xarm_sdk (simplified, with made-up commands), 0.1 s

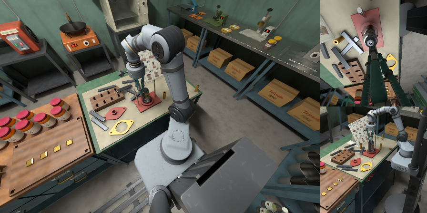R 503 -42 191, 1 1 -100, -88 -48 -1, 24. Base. Camera -2 129 747, 46 -31 -83, -56 -83 0
arm.set_servo_cartesian([502.5, -41.9, 191.4, -179.2, 0.0, -61.5])
arm.set_gripper_position(157)
base.move(0.0, 0.0, 0.0)

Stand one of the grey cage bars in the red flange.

arm.set_servo_cartesian([502.5, -41.9, 191.3, -179.3, -0.1, -61.7])
arm.set_gripper_position(232)
base.move(0.0, -0.2, 0.0)
